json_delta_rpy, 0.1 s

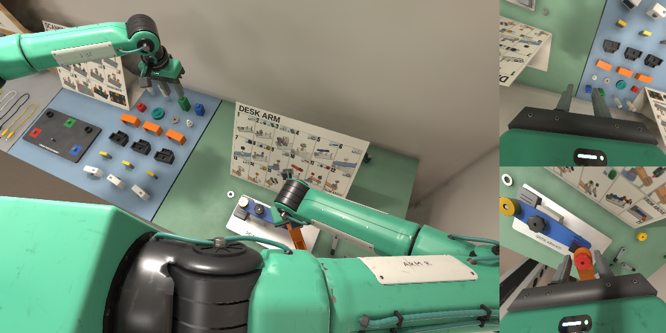R 294 -334 148, 1 0 -100, 38 -93 0, 45. L 622 47 321, 0 0 -100, 19 98 0, 37. Base. Camera 89 -326 968, 41 15 -90, 11 -99 -11

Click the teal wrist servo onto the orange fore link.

{}
